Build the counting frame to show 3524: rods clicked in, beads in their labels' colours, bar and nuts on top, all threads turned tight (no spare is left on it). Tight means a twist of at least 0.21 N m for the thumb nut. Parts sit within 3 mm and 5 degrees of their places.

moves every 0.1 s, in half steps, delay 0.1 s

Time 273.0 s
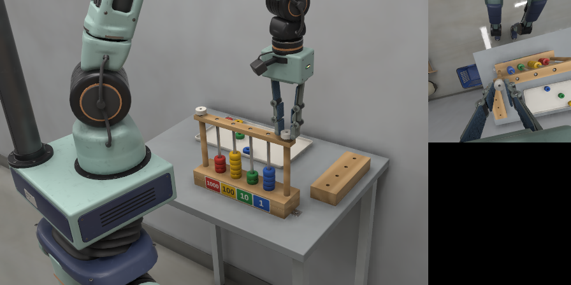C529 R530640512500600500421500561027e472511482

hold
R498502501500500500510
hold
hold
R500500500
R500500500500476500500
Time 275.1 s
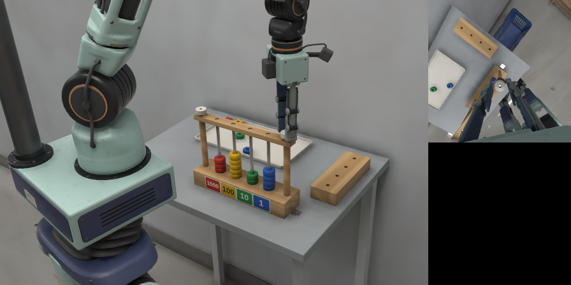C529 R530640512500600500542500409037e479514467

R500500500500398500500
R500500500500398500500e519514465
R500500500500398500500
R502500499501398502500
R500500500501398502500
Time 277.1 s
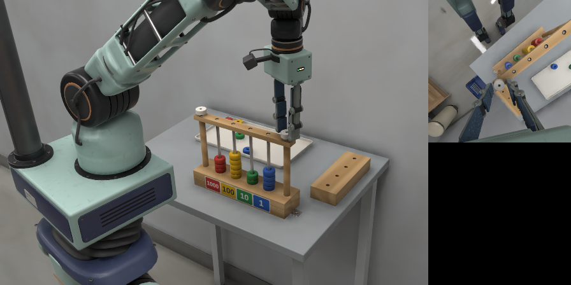C529 R530640512500600500453500588037e499537436

R500500500
hold
hold
hold
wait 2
R498500501500544500500
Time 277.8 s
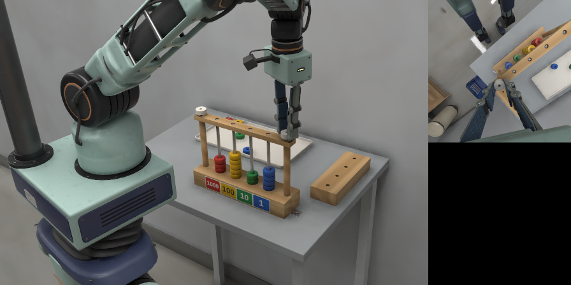C529 R530640512500600500453500588026e499537436

R498500501500586500500
R498500501500602500500
R498500501501604502500
R499500503501602502500e478466535
R497500504500602500500
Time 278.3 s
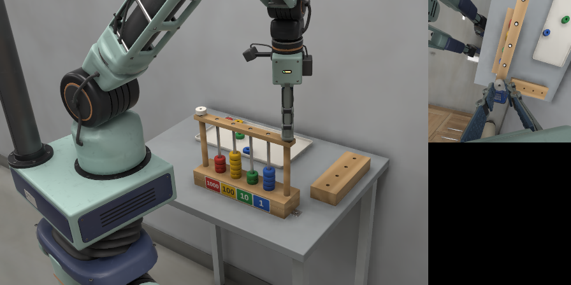C529 R530640511500600500532500595026e493526445

R497500504500602500500
R498500505500604500500
R500500504500604500500e478476539
R500500504500602500500
R500500504500602500500
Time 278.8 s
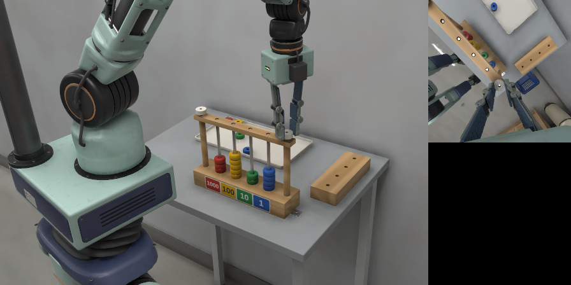C529 R530640511500600500596500527025e486518456

R500500504500602500500
R500500504500602500500
R500500504500602500500e487488530
R502500504500602500500
R502502504500604500500
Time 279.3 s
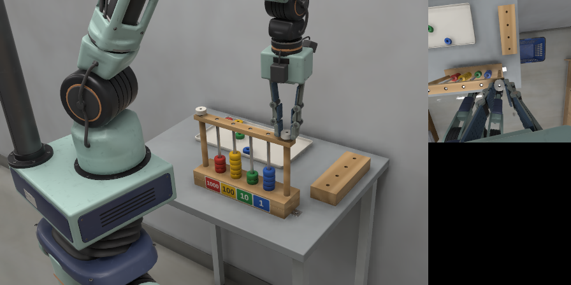C529 R530640511500600500576500435025e480514465

R502502504500604500500
R502502504500604500500
R502502504500602500500e491496521
R502502504500602500500
R504502503500604500500
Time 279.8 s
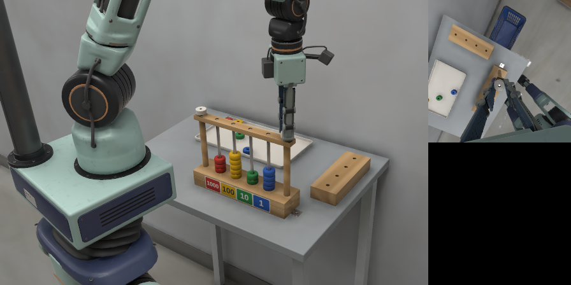C529 R530640512500600500489500401025e477512472

R504502503498602501500
R503502501498602501500
R503502501497604499500e494498514
R503502501497602499500
R503502501500602500500
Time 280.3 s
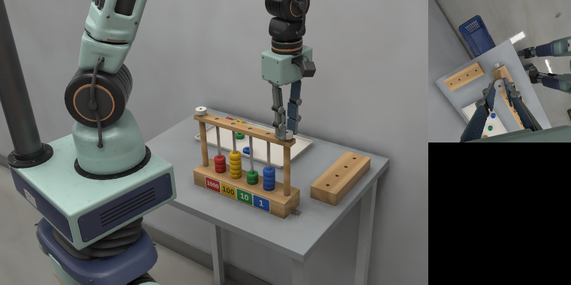C529 R530640512500600500411500453025e475511477

R500502500500604500500
R500502500500602500500
R500502500500602500500
R500502500500596500500
R500502500500560500500
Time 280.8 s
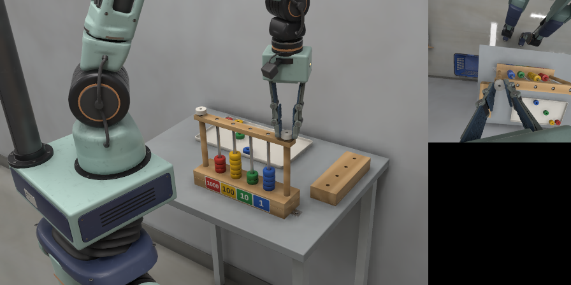C529 R530640512500600500411500546025e472511482

R500502500500520500500
hold
hold
R498502501500500500512
hold
